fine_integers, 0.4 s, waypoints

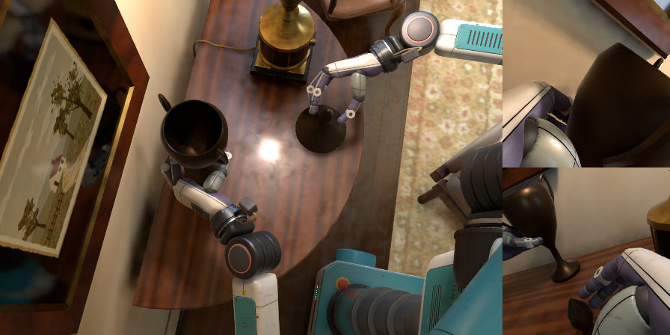R 264 -358 926, 16 85 -50, 98 -18 -1, 42, tips 16 18 122, 21 76 123, 4 74 123, -12 75 120, -28 86 105. L 489 -221 964, 17 -95 -28, -98 -18 0, 77, tips 15 -2 122, 21 -94 122, 4 -93 123, -12 -93 120, -28 -93 102. Camera 342 16 1791, 5 -26 -96, -98 -20 0
26366,-35819,92606,-17522,-14501,-10075,4239,1552,1764,12174,2108,7609,12312,410,7398,12299,-1238,7541,11983,-2807,8588,10533,48926,-22070,96439,15600,-13066,11763,7661,1511,-171,12211,2117,-9388,12183,406,-9277,12295,-1244,-9346,11966,-2833,-9331,10229

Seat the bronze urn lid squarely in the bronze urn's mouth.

26347,-35825,92606,-17522,-14497,-10079,2978,1498,2210,12176,2107,6607,12313,412,6574,12298,-1236,6523,11981,-2807,8119,10639,48871,-22099,96494,15584,-13071,11756,5645,1525,-924,12259,2115,-8786,12321,407,-8989,12302,-1243,-8779,11965,-2815,-8851,10475
